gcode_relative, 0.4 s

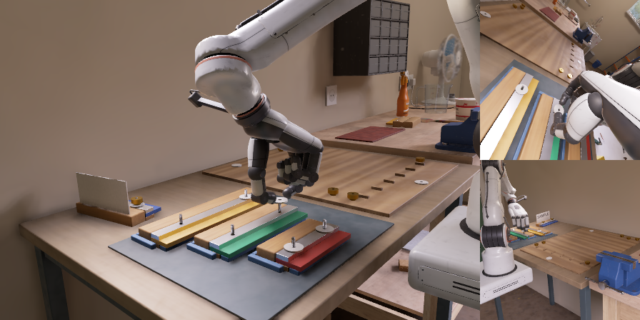R 410 273 51, -1 0 -100, -17 -98 0, 10, tips 25 44 155, 25 88 157, 9 62 94, -14 59 84, -31 57 76. Camera -38 858 317, 67 -71 -24, -73 -68 -4

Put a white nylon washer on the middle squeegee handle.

G91 G1 X0.1 Y-0.3 Z-7.1 A0.0 B0.0 C0.0 S0.0
